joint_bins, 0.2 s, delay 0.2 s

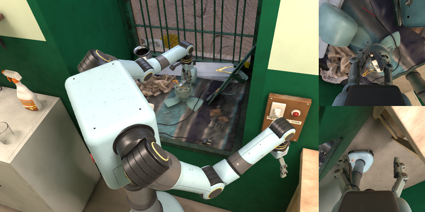R joints 30 0 86 0 -115 0, 516 -241 248, 0 0 -100, 0 -100 0, 104. L joints 38 25 44 20 -84 -22, 532 492 137, 0 0 -100, -7 -100 0, 16. Torso joints 552. Camera -50 -677 1342, 21 65 -73, 90 -43 -12

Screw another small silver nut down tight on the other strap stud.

128 128 128 128 128 128 255 128 129 127 129 129 149 38 128
